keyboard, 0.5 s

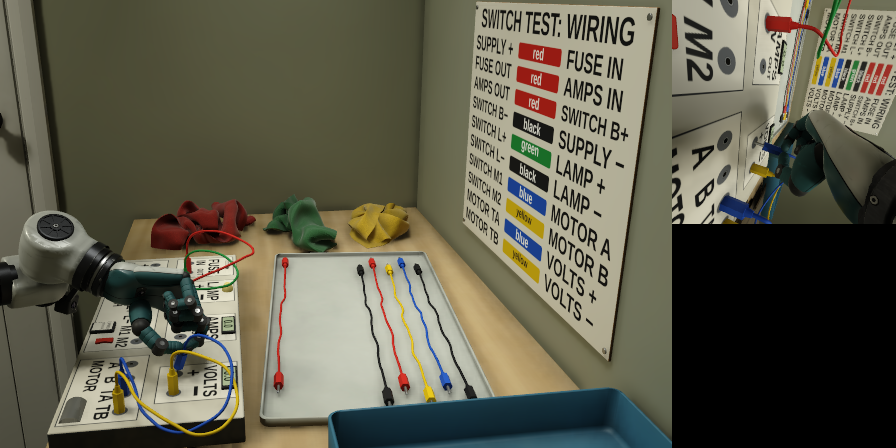R -183 428 784, 52 57 -64, 78 0 63, 0, tips 16 36 107, 19 52 108, 7 44 65, -10 42 59, -21 41 53. Base. Camera 503, 0 31 95, 100 0 0

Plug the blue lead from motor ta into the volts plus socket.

> a12 r3 w8 k2 l1 thumb 0 3 -1 index 1 -4 -2
